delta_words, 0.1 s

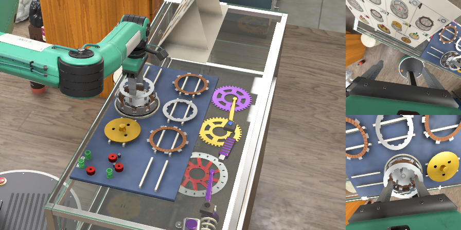R -92 1084 1413, 0 100 1, -27 1 -96, 59. L -61 865 1791, 0 100 0, 0 0 -100, 110. Base. Camera 1170, 1 65 76, 100 -2 0

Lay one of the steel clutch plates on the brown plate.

R down 16 cw 1 open 3 L right 0 B500500500
